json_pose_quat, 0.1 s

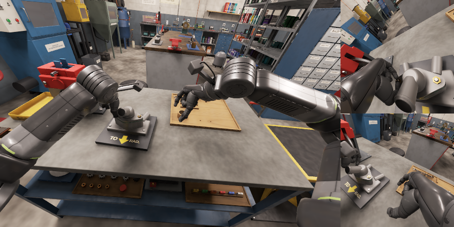R 490 -247 161, 11 40 -91, 97 -25 0, 47, tips 15 4 124, 15 89 124, 6 43 75, -10 40 66, -21 39 60. L 636 -38 91, 6 -1 -100, -100 7 -6, 2, tips 17 -33 107, 18 -56 108, 6 -43 71, -10 -41 63, -21 -39 57. Base. Head -26 28. Camera 186 -42 436, 68 -38 -63, -42 -90 9
{"right": {"position": [0.490, -0.247, 0.161], "rotation": [0.127, -0.773, -0.598, -0.167], "gripper": 0.047, "thumb": [0.015, 0.004, 0.124], "index": [0.015, 0.089, 0.124], "middle": [0.006, 0.043, 0.075], "ring": [-0.010, 0.040, 0.066], "little": [-0.021, 0.039, 0.060]}, "left": {"position": [0.636, -0.038, 0.091], "rotation": [0.020, -0.681, 0.732, -0.022], "gripper": 0.002, "thumb": [0.017, -0.033, 0.107], "index": [0.018, -0.056, 0.108], "middle": [0.006, -0.043, 0.071], "ring": [-0.010, -0.041, 0.063], "little": [-0.021, -0.039, 0.057]}, "base": [0.000, 0.000, 0.000], "head": [-0.449, 0.480]}

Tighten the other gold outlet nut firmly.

{"right": {"thumb": [0.015, 0.005, 0.123], "middle": [0.006, 0.043, 0.074], "ring": [-0.010, 0.041, 0.065]}, "left": {"position": [0.637, -0.038, 0.090], "rotation": [0.020, -0.678, 0.734, -0.022], "gripper": 0.000, "thumb": [0.018, -0.039, 0.103], "index": [0.020, -0.050, 0.105], "middle": [0.006, -0.043, 0.070], "little": [-0.021, -0.040, 0.056]}}
